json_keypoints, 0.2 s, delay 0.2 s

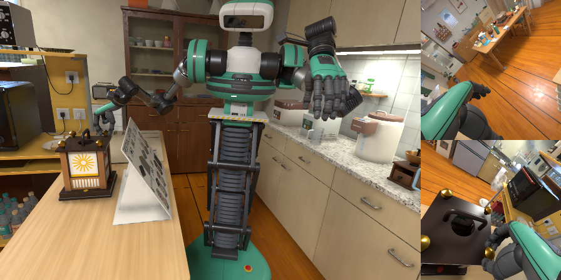R 251 -547 1063, 0 0 -100, -6 -100 0, 19, tips 15 29 124, 23 63 125, 6 64 125, -10 43 56, -22 41 51. L 535 167 1268, 0 0 -100, -100 0 0, 96, tips 15 12 123, 21 -106 124, 4 -106 125, -13 -107 122, -28 -104 102. Base. Camera 1145 -35 1367, -95 -8 -32, -10 99 6
{"right": {"points": [250.8, -546.5, 1183.3, 251.8, -527.4, 1063.2, 249.6, -566.7, 1063.3], "thumb": [14.9, 28.8, 124.1], "index": [23.3, 62.8, 125.1], "middle": [5.9, 63.6, 124.7], "ring": [-10.3, 42.9, 56.2], "little": [-21.9, 41.5, 50.9]}, "left": {"points": [535.5, 167.3, 1387.6, 477.2, 167.3, 1267.7, 593.2, 167.3, 1267.5], "thumb": [15.0, 12.0, 123.1], "index": [21.1, -105.6, 124.2], "middle": [4.0, -106.2, 125.3], "ring": [-12.6, -106.9, 121.5], "little": [-28.2, -104.4, 102.2]}, "base": [0.0, 0.0, 0.000]}

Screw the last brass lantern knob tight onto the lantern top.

{"right": {"points": [251.2, -545.6, 1181.8, 250.8, -533.6, 1061.8, 249.5, -557.8, 1061.8], "thumb": [17.0, 38.8, 121.8], "index": [22.7, 58.9, 124.0], "middle": [6.5, 58.6, 123.0], "ring": [-10.7, 42.4, 55.8], "little": [-21.2, 40.7, 51.4]}, "left": {"points": [535.2, 167.3, 1387.9, 477.0, 167.2, 1268.0, 593.0, 167.2, 1267.8]}}
